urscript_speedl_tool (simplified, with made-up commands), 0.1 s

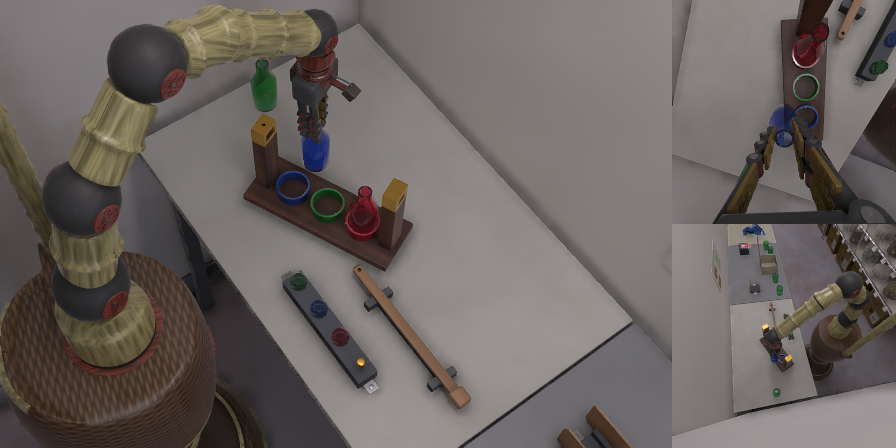R -20 1552 1098, 0 100 0, -50 0 -87, 26. Base. Camera 1756, 1 87 49, 100 -1 0

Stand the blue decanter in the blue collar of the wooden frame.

speedl(in_tool([-0.056, 0.174, 0.016, 0.00, 0.00, 0.00]), a=5)
rq_move(220)
set_base([0.000, 0.000, 0.00])
